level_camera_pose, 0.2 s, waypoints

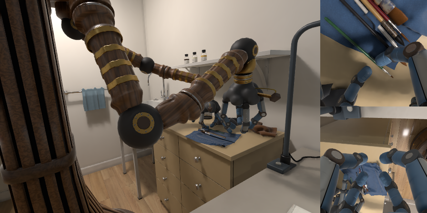R 309 210 614, 11 97 23, -96 5 28, 40, tips 0 -30 179, 30 0 179, 0 30 178, -30 0 179. L 286 335 968, 0 100 0, -85 0 -52, 16, tips 0 18 163, 145 0 159, 0 -18 162, -145 0 158. Base. Camera 494, -1 18 98, 100 7 0
R577552404511597523404505528040t500500500i500500500m500500500r500500500 L572584492500600500415500448016t500500500i500500500m500500500r500500500 B500500500

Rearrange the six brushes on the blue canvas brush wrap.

R577553403511597523404505528040t500499500 L572586492500600500414500449017i502500498
